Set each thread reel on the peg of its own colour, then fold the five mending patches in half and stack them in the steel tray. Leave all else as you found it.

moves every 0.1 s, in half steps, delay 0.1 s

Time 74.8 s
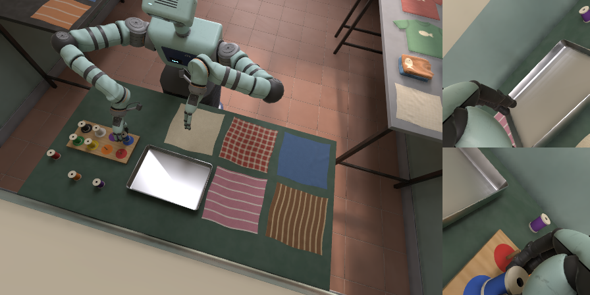C565 R407725366500600500474500403024t512520604i517556605m503557605e356661435 L484684369500600500526500597081t513510603i518411604m503411605e563659389

R500508502
R500508502
R500508502
R500508502
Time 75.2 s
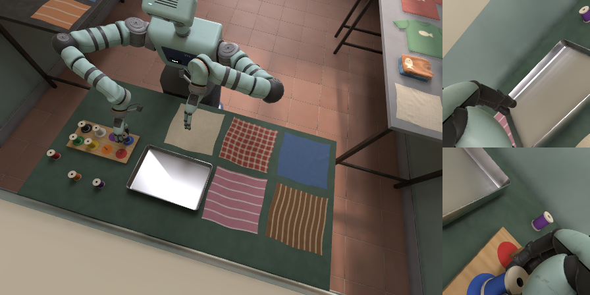C565 R407727366500600500474500403024t512520604i517556605m503557605e356663434 L485684369500600500526500597081t513510603i518411604m503411605e563659389

R500508502
R500508502
R500508502
hold
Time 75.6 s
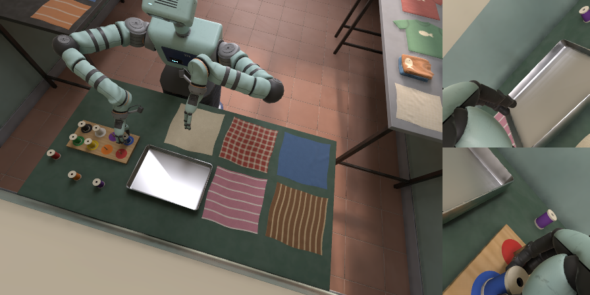C565 R407730366500600500474500403024t512520604i517556605m503557605e356664434 L485684369500600500526500597081t513510603i518411604m503411605e563659389

R500496502
hold
hold
hold
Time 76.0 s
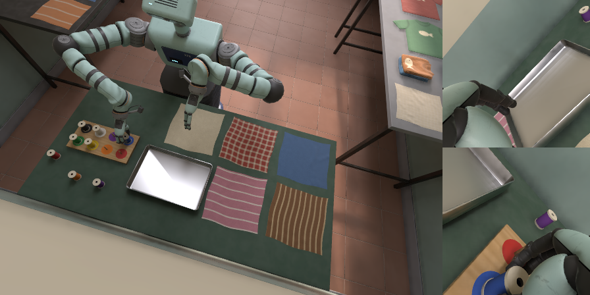C565 R407730365500600500474500403024t512520604i517556605m503557605e356664434 L484684369500600500526500597081t513510603i518411604m503411605e563659389

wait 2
Rt501510498i500494499m500497500
Rt500502500i500499500m500499500
Rt500499500i500501500m500501500
Rt500499500i500501500m500501500
Rt500498500i500502500m500502500
Rt500498500i500503500m500503500
Rt500493500i500507500m500507500
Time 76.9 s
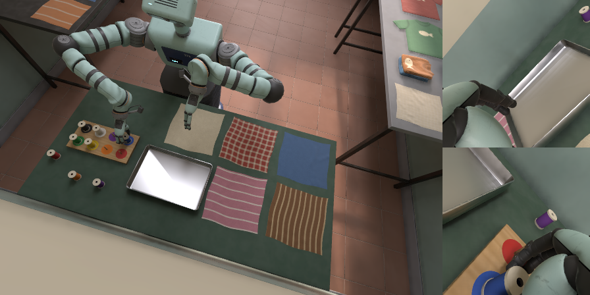C565 R407730366500600500474500403029t512518605i518559605m503559605e356664434 L485684369500600500526500597081t513510603i518411604m503411605e563659389

Ri500508500m500507500
hold
Rm500503500
Rt501499500
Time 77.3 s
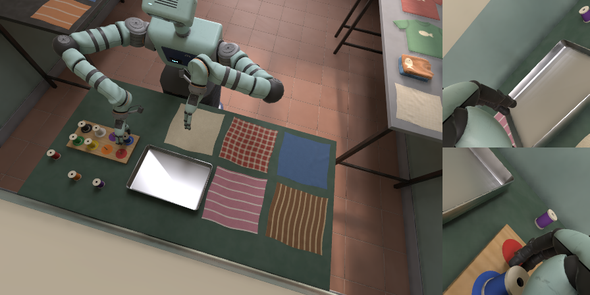C565 R407730366500600500474500403043t512511605i518567605m503567605e356664434 L485684369500600500526500597081t513510603i518411604m503411605e563659389

hold
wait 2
R500480502i500501500
R500464502t500499500m500501500
R501460504i500501500
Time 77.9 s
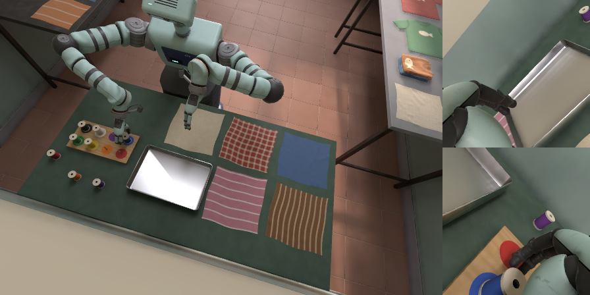C565 R407727365500600500474500403044t513511605i518567605m503568605e356663434 L484684369500600500526500597081t513510603i518411604m503411605e563659389

R498462502t500499500i500502500m500502500
R488464498t500499500
R472466492498504500500t500498500
R447466486498506502500
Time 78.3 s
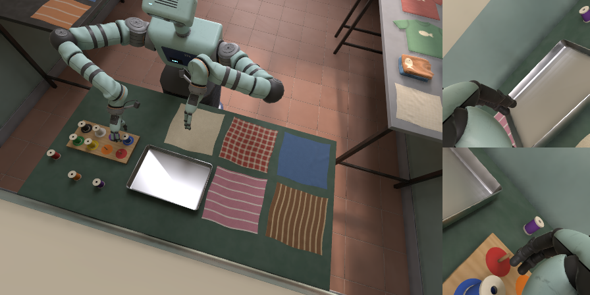C565 R405719365500600500474500404047t513510605i518569605m503569605e356659436 L485684369500600500526500597081t513510603i518411604m503411605e563659389

R422468480500508502500i500501500
R410478477500510500500
R403488476500512500500
R401494473500512500500
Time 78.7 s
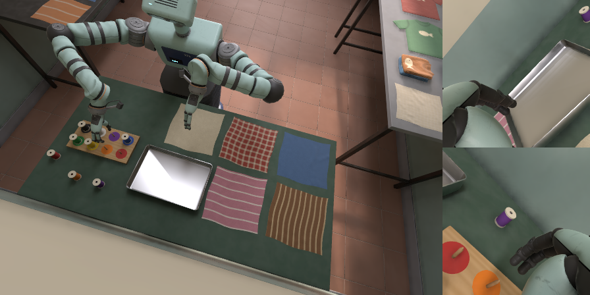C565 R387714360500600500467500406049t513509605i518570605m503570605e352658442 L484684369500600500526500597081t513510603i518411604m503411605e563659389

R401498473500512500500m500501500
R401500473498512502500
R399500473498512502500
R403502474498510500500
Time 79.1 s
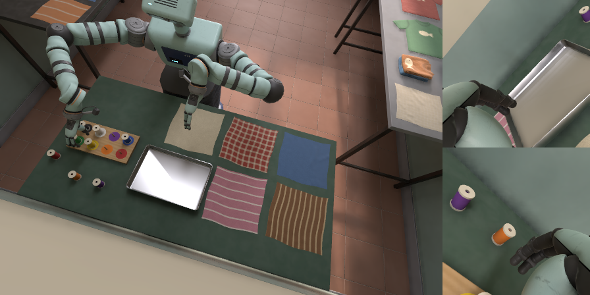C565 R365715354500600500459500409049t513509605i518570605m503570605e349660445 L484684369500600500526500597081t513510603i518411604m503411605e563659389

R412504477498510502500
R420504478500510502500
R428506481500508502500
R439512483498508502500
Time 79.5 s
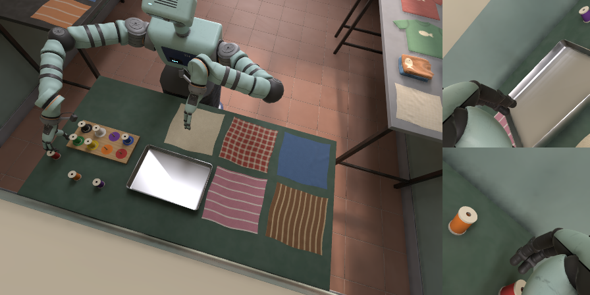C565 R345716348500600501452501412049t513509605i518570605m503570605e349663444 L484684369500600500526500597081t513510603i518411604m503411605e563659389

R447518486
R458520488498504500500
R464518491498506500500
R471516492
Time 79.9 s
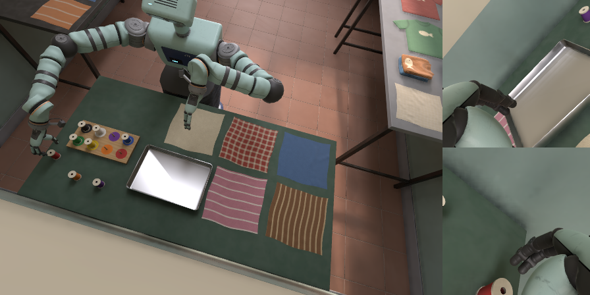C565 R333721345501600500448500414049t513509605i518570605m503570605e350668440 L484684369500600500526500597081t513510603i518411604m503411605e563659389

R477514493500504502500
R488506498
hold
hold
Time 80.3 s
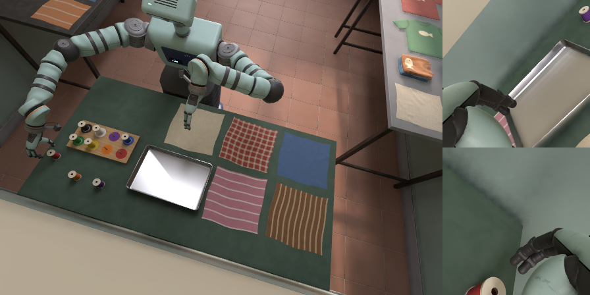C565 R329723344500600500446500416049t513509605i518570605m503570605e352671437 L484684369500600500526500597081t513510603i518411604m503411605e563659389

hold
hold
R502504502
R502512502i500499500
R504518501t500505500i500496500m500498500
